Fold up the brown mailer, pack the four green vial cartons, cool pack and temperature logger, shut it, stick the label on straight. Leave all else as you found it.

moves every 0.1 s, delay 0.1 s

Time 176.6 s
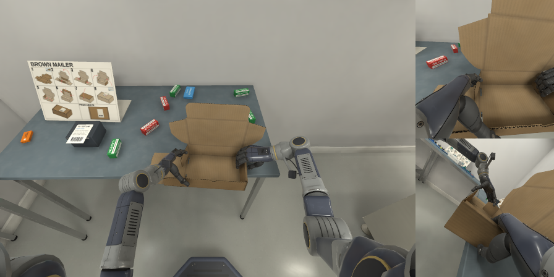C550 R538663349458591504409458505021t516531623i521570625m504563625r487565621l473578609e575622275 L479655342565575513518501402096t515525616i523383617m502380617r488381614l472384593e450632233 E500550

R500490499499500501500t501502500m500498499l500501500 Li477485486
Rt501503500i501500500m500497499
Ri501497499m500497498l499499500 Li477485486
Rt500503499i500495499m500496498l500497500 Lt499500499
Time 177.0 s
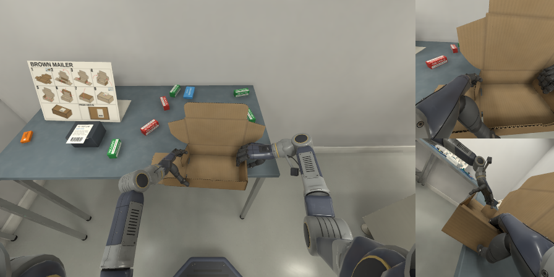C550 R538659349457590503410457505022t516530624i521571625m504563625r487565622l473578609e576622275 L479655342565575512517501402096t515525616i523383617m502380617r488381614l472384593e450632233 E500550

Rt500503499i500496500l500495500 Li477485485
hold
Rt500504499 Lt499500500
Rm501496498 Lt498503498i477481482m515530502r500497498l500497497
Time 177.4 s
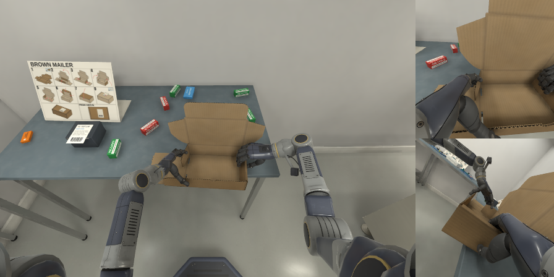C550 R538659349457590503410457506019t516531623i521566625m504562624r487565622l473574609e575622275 L479655342565575512517501402096t515525615i523383617m502380617r488381614l472384593e450632233 E500550

R500499498500500504500 L501503498t498504498i477481481m516529502
R500500497501499507500t499498501i500497501m500501501r500496500l500496500 L502502498i477480480
R498500498501499507500t499497501m499502501r500495500l500495500 L502501499t500502499m516529503
R497500500500500505500t499497501i500495500m499502501r500495500l500495500 L502500499i477481481l500499499
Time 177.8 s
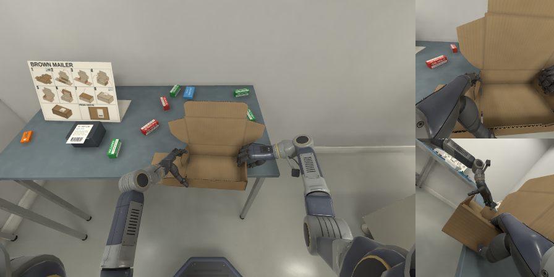C550 R538659348452588503412452505019t516530624i521566625m505562624r487564622l473572609e575622275 L479655341565575512517500401096t514529613i523381615m502378616r488378612l472382592e450632233 E500550

R499499500500500503500i500493499r500500499l500495500 L502500499t501500500
R501500499i500493500l500495500
R502499499t501508498i500497499m500499500r500498499l500495500 Li476482481
R502499499t502522493i499491496m501495498l500499500 Lt501499500i485488490m512518504r500502502l500502502
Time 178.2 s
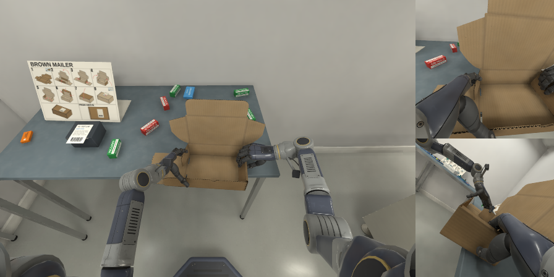C550 R538659348448586503415448504022t515525625i521560626m504564625r487563621l472565609e576621275 L480654341565575511517500401096t514530612i523380615m502377615r488378612l472382591e450632233 E500550

Rt504534487i499485493m501492497r501497499l500498500 Lt501496502i495498498m505507502r500506504l500505504
Rt504536485i499484493m501492497r501496499 Lt501494504i497501501m503504502
Ri499486495m500495498l501496499 Li498502501m502503501
Ri499489496l501495499 Lt500495503
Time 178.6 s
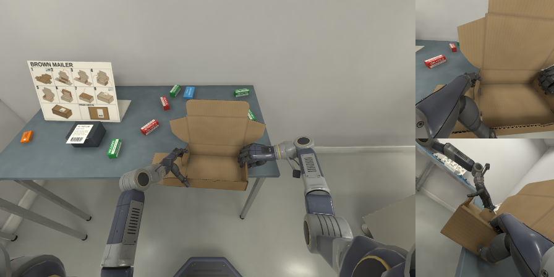C550 R538659348449586503414449504011t515530624i521555623m505557623r488559621l472566610e576621275 L480654341565575510517499401096t515529613i524380615m502377615r488382615l472386595e450632233 E500550

Rt504534485r500498500l501496499 Lt500496502i497502501l500500501
Rm500499500l500498500 Lt500496501i497502501m502504502r500501501l500501501
R499498499 Lt500497502i497503502r500502501
R499501499 Lt500499501m502504503r500502501l500502501
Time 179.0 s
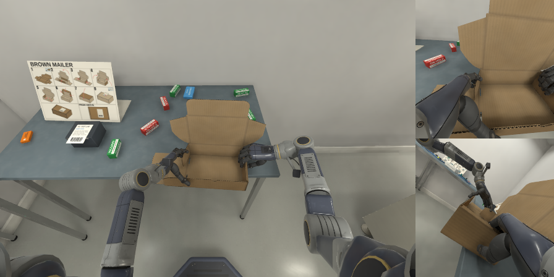C550 R538659348450587502413450504010t515530624i521555623m504556623r488557621l473565609e576621275 L480654341566574510517499401096t515524616i524381616m502378615r488384616l472387596e450632233 E500550

R499504499500501502500t502526491i500492498r500499500 Lr500502501l500501501
R497502498500501493500t501509498i500498499l500499500 Lr500502501l500501501
R495498497499501484500t500499500i500501500m500501500r500501500l500501500 Lm502504503r500502502l500502502
R494497497498501479500t500497500i500503500m500503500r500503500l500503500 Lm502504502
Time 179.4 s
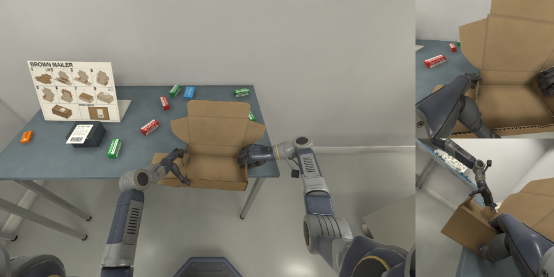C550 R538660348458591503409458505009t515531624i521554623m504555623r488556621l473564609e575622274 L480654341566574511517499401096t515523617i524383617m502379616r488387617l472389597e450632233 E500550

R493498497498500477500t500495500i500504500m500504500r500504500l500504500
R494498497498500477500t500496500i500504500m500505500r500505500l500505500 Lm502504502
R495499498498501478500t500491500i500513501m500512502r500510500l500509500 Lt500501499r500501500
R496508498499501481500i500515501m500511502r500511501l500507500
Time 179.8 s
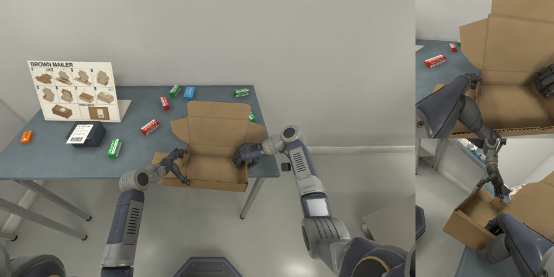C550 R537660347487599501401487506020t515526624i521560624m504560623r488560621l473569609e575622274 L480654342566574511517499401096t515523617i524384618m502379617r488387619l472390599e450632233 E500550

R497517499499500485500t500506500i500507501m500499502r499497501l500495500
R499513499499500492500t500508500i500503501m500501501r499496501l500495500
Ri500502500m500502500r500495500l500495500
Rt500501500i500501500m500499500r500500499l500497500
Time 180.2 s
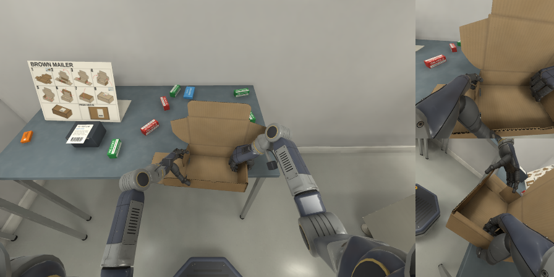C550 R536664347510600499401510507028t515526624i521572625m504567625r487564622l473569609e574622276 L480654342566574511517499401096t516524616i524384618m502379617r488388619l472390599e450632233 E500550

R500500499t501513497i500493499m500494499r500499499
Rt502525491i499486497m500490497r500497499
Rt504533486i499482495m500490496r501496499
Rt503526489r501496499
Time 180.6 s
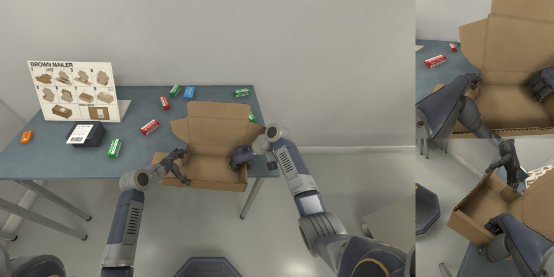C550 R537665347510600499401510507010t516538621i521563623m504563624r487563621l473567609e574622276 L480654342566574511517499401096t515524616i524384618m502379617r488388619l472390599e450632233 E500550

Rt502518492i500489497m500490497r500497499l500497500
hold
Rt502519492i500488497m501489497l500496500
Rt502521490i500488496l500497500
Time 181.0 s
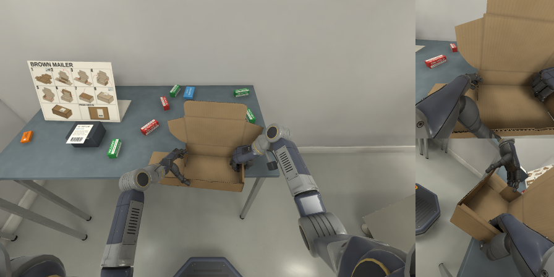C550 R536665347509600499401509507004t516541621i521560624m504560624r487560620l473563609e574622276 L480654342566574511517499402096t515524616i524384618m501379617r488388619l472390599e450632233 E500550

Rt502522490m500489496l500497500
Rt502523489i499487495l500497500
Rm500488495
R501500500501500504500
R503499500501500509500
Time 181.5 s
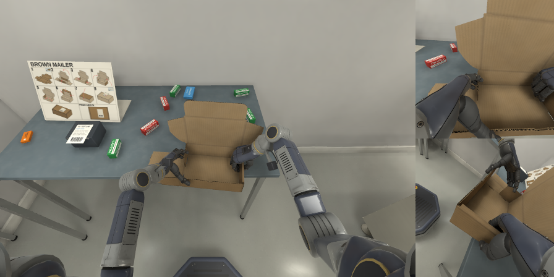C550 R536664347509600499401509507004t516541621i521560623m503559625r487560620l473560609e574622276 L480654342566574511517499402096t515524616i524384618m501378617r488388619l472390599e450632233 E500550

R504499499501500511500
R505499499501500512500t502523490i500486495r501498500l500498499
R505500499501500514500
R505500499502501515500
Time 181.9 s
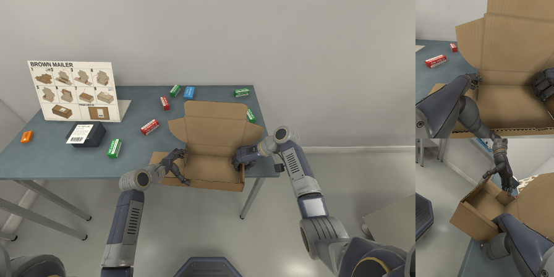C550 R537664347494600500400494506003t516542621i521560624m504560625r488561621l473560609e574622274 L480654342566574511517499402096t516524616i524384618m501378617r488388619l472390599e450632233 E500550

R503500499501501511500i499485494m501487494r500496499
hold
Lt500503498i497496497m502500498r500489493l500491492
hold
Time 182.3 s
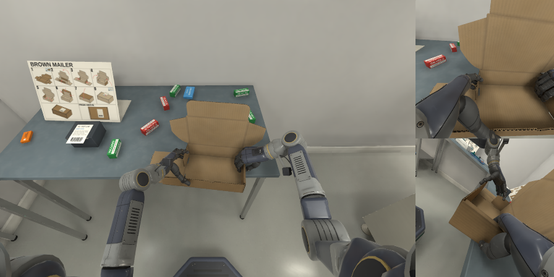C550 R538665347480598500402480505003t516540622i521559624m504558625r488559621l473560609e574623273 L480654342566574511517499401096t516524616i524383617m502378617r488388618l472390598e450632233 E500550

hold
Lt499504499i496498499
R500498500501501502500t501522490i499487494m501489494l501498500 Lt499503499i496498499m503504502
R500498503501500502500t500520491i499488495m501490495 Li495498499
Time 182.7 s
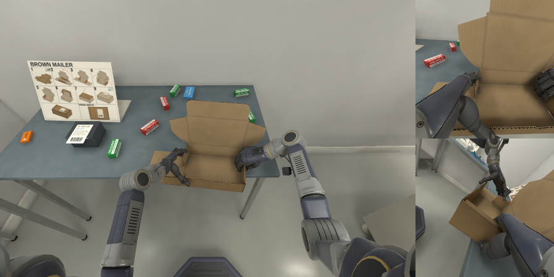C550 R538665347480598501402480505003t516540622i521559624m504558625r488559621l473560609e574623273 L480654341566574510517499401096t515527615i524379615m502375614r488378612l471382591e450632233 E500550

R499498506500498502500t500518492i499489495 Li494499499m503505502
R498499508500497502500t500517493m500491495 Li494499499m504506503
R498499508501496502500t500516494i500490496 Li494499499m504507503
R499498508501496502500 Li493499499m505508503
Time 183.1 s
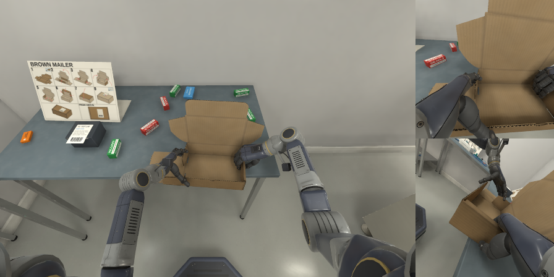C550 R538665350480598500402480499004t516540622i520559624m504558625r488559621l473560609e575620279 L480654341566575511517499401096t515528614i524379615m501375614r488377612l471382591e450632233 E500550

R498498507500497501500t499516494i500491496 Lm506508503
R497499505500500496500r500499500 Li492499498m506509503
R496500502501502492500 Lm507510504
R495501500501503490500 Li492498498
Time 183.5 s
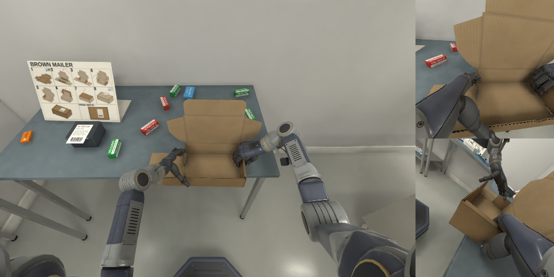C550 R537664353484599499401484497004t515540623i521559624m504558625r488559621l473560609e575617282 L479654341565575511518499402096t515528614i523380615m501375614r488377612l471382591e450632233 E500550

R495501500501503489500e501500499 Li491497498m508510504
R496502500500502487500e502499502 Lm509511504
R497504500500501486500
R497504499500501491500 Li490498497m510512504
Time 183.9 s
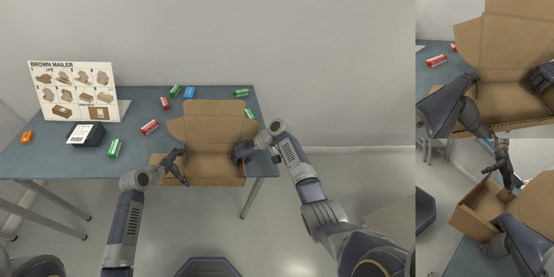C550 R536665354502600500400502500004t515539623i521558623m504558625r488559621l473559609e575617283 L479654342565575511518499402096t515528614i523379615m501375614r488378612l471382591e450631233 E500550

R499503499t500516494i500493498m501492497r500498499l499500500 Lm510513505
R500503499500500499500 Li489497497
Lm511514505
hold
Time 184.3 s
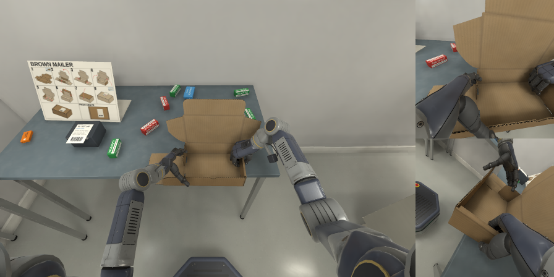C550 R536664354508600501400508500004t515538623i521557623m504558625r488558621l473559609e575617283 L479654342565575511518499402096t515528614i523380615m501376614r488378612l471382591e450632234 E500550

Li488496496m512514505
L502499499t500504497i488492492m513510502r500495496l499496496
L501493498t500505496i487490490m513508501r500495495l499496495
R500503500 L500483496i487489490m514508501r500497497
R499502504500498500500 L500468493t500502497i487490490m514510501r500498498
